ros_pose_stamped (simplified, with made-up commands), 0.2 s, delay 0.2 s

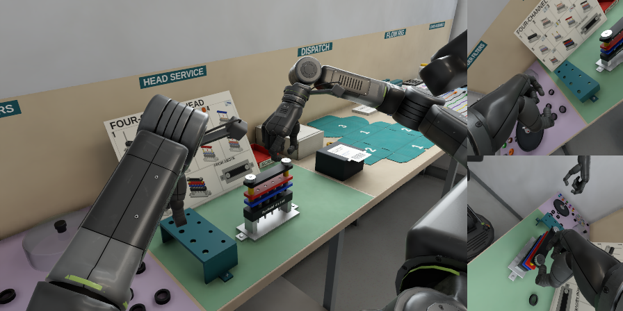R 509 -96 1016, 1 1 -100, -14 99 0, 22, tips 16 21 106, 17 72 108, 6 44 74, -10 41 66, -22 40 59. L 443 268 1054, 0 0 -100, -99 17 0, 16, tips 17 -25 106, 17 -69 107, 6 -43 74, -10 -41 66, -22 -39 60. Base. Camera 3 489 1390, 70 -58 -43, -65 -76 -4
right_pose: {position: {x: 0.5090, y: -0.0962, z: 1.0156}, orientation: {x: -0.071, y: 0.997, z: 0.003, w: 0.004}}
right_gripper: {position: 0.0219}
right_thumb: {thumb_x: 0.0163, thumb_y: 0.0212, thumb_z: 0.1064}
right_index: {index_x: 0.0166, index_y: 0.0724, index_z: 0.1080}
right_middle: {middle_x: 0.0061, middle_y: 0.0437, middle_z: 0.0738}
right_ring: {ring_x: -0.0096, ring_y: 0.0406, ring_z: 0.0661}
right_little: {little_x: -0.0216, little_y: 0.0396, little_z: 0.0594}
left_pose: {position: {x: 0.4428, y: 0.2680, z: 1.0535}, orientation: {x: -0.644, y: 0.765, z: -0.002, w: 0.001}}
left_gripper: {position: 0.0160}
left_thumb: {thumb_x: 0.0169, thumb_y: -0.0251, thumb_z: 0.1063}
left_index: {index_x: 0.0173, index_y: -0.0690, index_z: 0.1075}
left_middle: {middle_x: 0.0064, middle_y: -0.0433, middle_z: 0.0738}
left_ring: {ring_x: -0.0101, ring_y: -0.0406, ring_z: 0.0663}
left_little: {little_x: -0.0218, little_y: -0.0386, little_z: 0.0598}
base: {forward: 0.0000, left: 0.0000, turn_left: 0.000}

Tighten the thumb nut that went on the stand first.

right_pose: {position: {x: 0.5085, y: -0.1005, z: 0.9952}, orientation: {x: -0.088, y: 0.996, z: -0.001, w: 0.002}}
right_gripper: {position: 0.0223}
right_thumb: {thumb_x: 0.0163, thumb_y: 0.0211, thumb_z: 0.1064}
right_index: {index_x: 0.0172, index_y: 0.0729, index_z: 0.1082}
right_middle: {middle_x: 0.0061, middle_y: 0.0438, middle_z: 0.0733}
right_ring: {ring_x: -0.0096, ring_y: 0.0406, ring_z: 0.0655}
right_little: {little_x: -0.0213, little_y: 0.0397, little_z: 0.0589}
left_pose: {position: {x: 0.4424, y: 0.2684, z: 1.0533}, orientation: {x: -0.644, y: 0.765, z: -0.002, w: 0.000}}
left_gripper: {position: 0.0162}
left_thumb: {thumb_x: 0.0168, thumb_y: -0.0254, thumb_z: 0.1060}
left_index: {index_x: 0.0173, index_y: -0.0692, index_z: 0.1075}
left_middle: {middle_x: 0.0064, middle_y: -0.0433, middle_z: 0.0739}
left_ring: {ring_x: -0.0101, ring_y: -0.0406, ring_z: 0.0664}
left_little: {little_x: -0.0215, little_y: -0.0386, little_z: 0.0598}
base: {forward: 0.0000, left: 0.0001, turn_left: 0.000}
